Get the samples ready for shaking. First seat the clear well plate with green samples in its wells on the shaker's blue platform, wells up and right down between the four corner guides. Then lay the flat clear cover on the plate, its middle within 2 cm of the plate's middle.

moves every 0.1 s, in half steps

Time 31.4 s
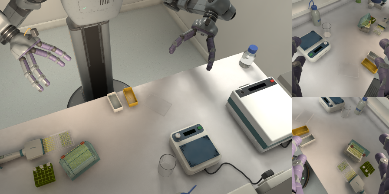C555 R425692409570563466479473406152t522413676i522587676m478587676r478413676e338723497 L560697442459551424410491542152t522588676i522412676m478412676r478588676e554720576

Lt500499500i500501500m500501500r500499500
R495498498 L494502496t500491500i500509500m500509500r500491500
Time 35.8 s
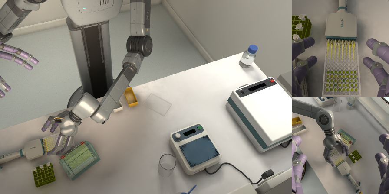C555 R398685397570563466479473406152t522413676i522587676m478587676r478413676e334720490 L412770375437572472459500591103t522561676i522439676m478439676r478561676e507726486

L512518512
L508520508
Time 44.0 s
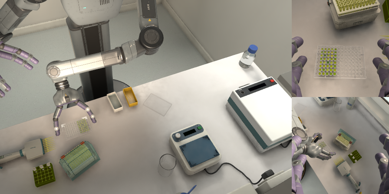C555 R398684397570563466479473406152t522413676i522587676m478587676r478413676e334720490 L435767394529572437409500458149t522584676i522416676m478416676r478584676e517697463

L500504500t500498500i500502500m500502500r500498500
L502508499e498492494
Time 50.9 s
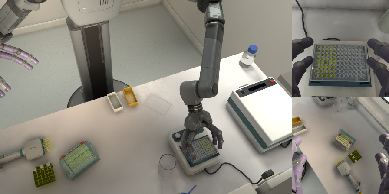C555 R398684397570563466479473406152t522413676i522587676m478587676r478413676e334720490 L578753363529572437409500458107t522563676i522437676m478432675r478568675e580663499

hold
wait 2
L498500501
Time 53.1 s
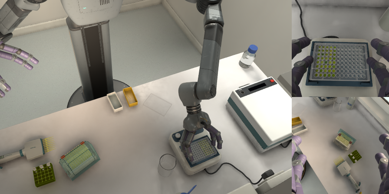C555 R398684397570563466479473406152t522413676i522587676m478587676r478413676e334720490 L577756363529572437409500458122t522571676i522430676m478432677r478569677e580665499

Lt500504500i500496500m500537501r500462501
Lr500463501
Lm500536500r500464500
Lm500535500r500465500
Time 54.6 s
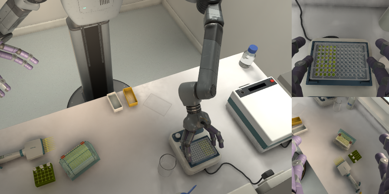C555 R398684397570563466479473406152t522413676i522587676m478587676r478413676e334720490 L577756363529572437409500458140t522579676i522421676m478430678r478569678e580665499

Lm500506503r500495503
Lm500503502r500497502
Lm500501501r500499501
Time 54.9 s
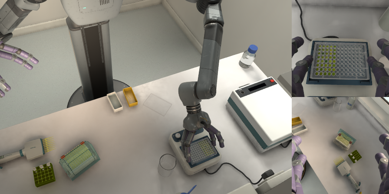C555 R398684397570563466479473406152t522413676i522587676m478587676r478413676e334720490 L577756363529572437409500458147t522583676i522417676m478430680r478570680e580665499

Lm500499500r500501500
Lm500497499r500504499
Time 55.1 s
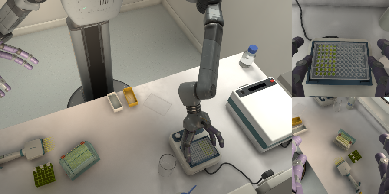C555 R398684397570563466479473406152t522413676i522587676m478587676r478413676e334720490 L577756363529572437409500458147t522583676i522417676m478429680r478571680e580665499

Lm500494498r500506498
Lm500492497r500507497
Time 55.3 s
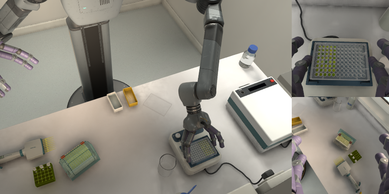C555 R398684397570563466479473406152t522413676i522587676m478587676r478413676e334720490 L577756363529572437409500458147t522583676i522417676m478428679r478573680e580665499

L500500500m500492497r500508497
Lm500494498r500506498
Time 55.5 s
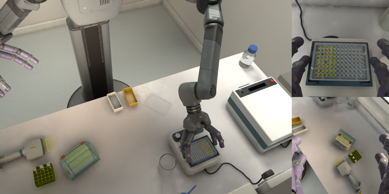C555 R398684397570563466479473406152t522413676i522587676m478587676r478413676e334720490 L577756363529572437409500458147t522583676i522417676m478421677r478578677e580665499

Lm500496499r500504499
L500498500
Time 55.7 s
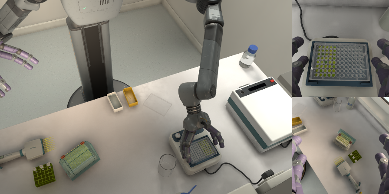C555 R398684397570563466479473406152t522413676i522587676m478587676r478413676e334720490 L577756363529572437409500458147t522583676i522417676m478419676r478581676e580665499

L499488503
L497476508499502498500t500501500i500499500m500498500r500502500
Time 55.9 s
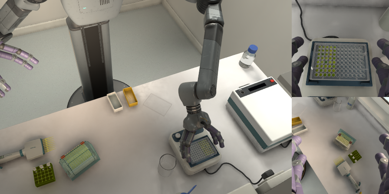C555 R398684397570563466479473406152t522413676i522587676m478587676r478413676e334720490 L577755363529572437409500458147t522583676i522417676m478418676r478582676e580664499

L494456516e513472521
Re500500500 L487444527500506500500
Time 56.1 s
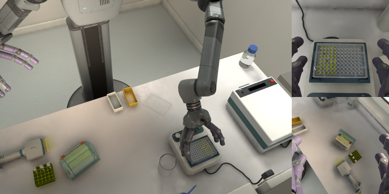C555 R398685397570563466479473406152t522413676i522587676m478587676r478413676e334720490 L577751365529571436409501459148t522584676i522416676m478416676r478583676e581662501

L471454554501518502500
L456476581501528502500
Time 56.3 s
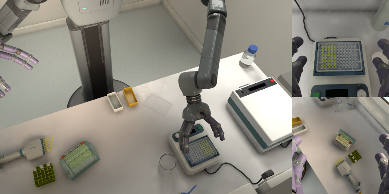C555 R398684396570563466479473406152t522413676i522587676m478587676r478413676e334720490 L573745370525572435406500465149t522584676i522416676m478416676r478584676e584658508

L451494595500534500500
L449496595500536500500
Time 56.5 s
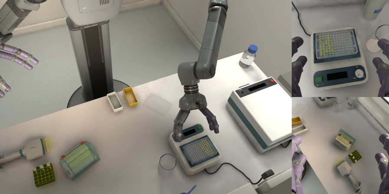C555 R398684397570563466479473406152t522413676i522587676m478587676r478413676e334720490 L568744380517571432403501477149t522584676i522416676m478416676r478584676e588657518

L448502593501536502500
L447506592501536502500
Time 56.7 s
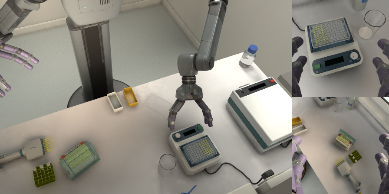C555 R398684397570563466479473406152t522413676i522587676m478587676r478413676e334720490 L562744390508571430401501490149t522584676i522416676m478416676r478584676e590657529

L447512592503536501500
L447516592501536502500
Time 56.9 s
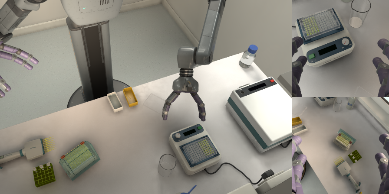C555 R398684397570563466479473406152t522413676i522587676m478587676r478413676e334720490 L556745400498572431400501503149t522584676i522416676m478416676r478584676e591658539

L448524593501536502500
L449528591501536502500
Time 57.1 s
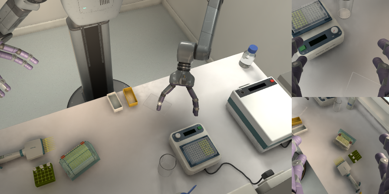C555 R398684397570563466479473406152t522413676i522587676m478587676r478413676e334720490 L550747410489572431401501516149t522584676i522416676m478416676r478584676e590659548

L449532589501536502500
L450538586501536502500
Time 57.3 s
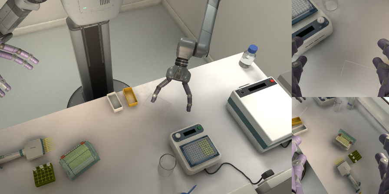C555 R398684397570563466479473406152t522413676i522587676m478587676r478413676e334720490 L544751420480572434404500529149t522584676i522416676m478416676r478584676e589661556

L451544584501536502500
L453550574498534501500
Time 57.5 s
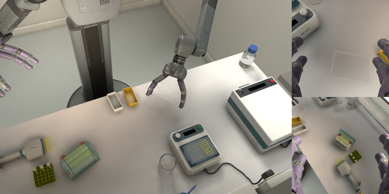C555 R398684397570563466479473406152t522413676i522587676m478587676r478413676e334720490 L538755430471572437409500542149t522584676i522416676m478416676r478584676e588662562

L462558540498522501500
L476562504500510500500e510510461
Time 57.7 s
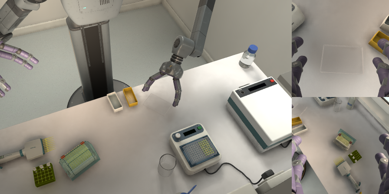C555 R398684397570563466479473406152t522413676i522587676m478587676r478413676e334720490 L534761435466572440413501550149t522584676i522416676m478416676r478584676e588664563

L484550487
L492530486500502500500
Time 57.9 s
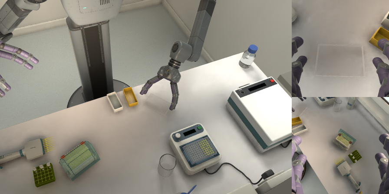C555 R398684397570563466479473406152t522413676i522587676m478587676r478413676e334720490 L532767433465572440414500551149t522584676i522416676m478416676r478584676e589664557

L494514496
L499502503500500500500
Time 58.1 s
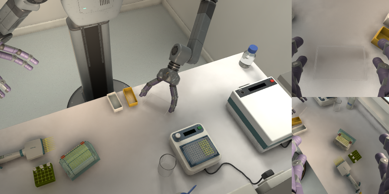C555 R398685396570563466479473406152t522413676i522587676m478587676r478413676e334720490 L531769433464572441415500552149t522584676i522416676m478416676r478584676e589665555

hold
hold
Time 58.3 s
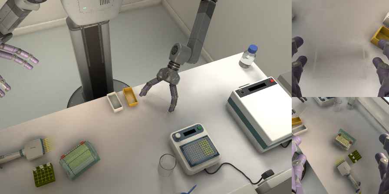C555 R398684397570563466479473406152t522413676i522587676m478587676r478413676e334720490 L531769433464572441415500552149t522584676i522416676m478416676r478584676e589665556

L499508498t500498500i500502500m500502500r500498500
L500516500t500495501i500507502m500506502r500495502
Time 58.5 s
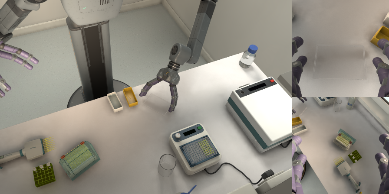C555 R398684397570563466479473406152t522413676i522587676m478587676r478413676e334720490 L531769433464572441415500552149t522584676i522416676m478416676r478584676e589665555

L501520502t500499500i500501500m500502500r500499500
L502516504t500495501i500507502m500507502r500493502
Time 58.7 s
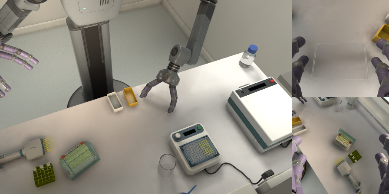C555 R398685397570563466479473406152t522413676i522587676m478587676r478413676e334720490 L531772433464572441415500552142t522581676i522420677m478420677r478581677e589666554

L501510502t500490502i500514503m500514503r500486503
Lt500502500i500498499m500498499r500502499
